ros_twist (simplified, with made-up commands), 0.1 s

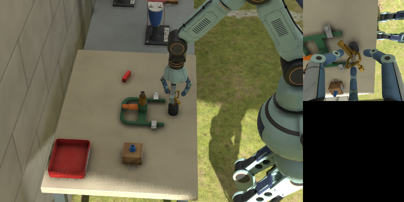R 418 36 947, 0 1 -100, -83 55 0, 56, tips 0 -35 147, 31 18 146, -31 18 147. Base. Camera 310 1494 2265, 10 -73 -68, -99 -15 1

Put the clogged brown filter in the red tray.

twist: {linear: {x: 0.051, y: 0.005, z: 0.166}, angular: {x: 0.00, y: -0.02, z: 0.26}}
gripper: {position: 0.036}
thumb: {thumb_x: 0.000, thumb_y: 0.000, thumb_z: 0.000}
index: {index_x: -0.022, index_y: -0.013, index_z: 0.000}
middle: {middle_x: 0.017, middle_y: -0.008, middle_z: 0.001}
cmd_vel: {linear: {x: 0.000, y: 0.000}, angular: {z: 0.00}}
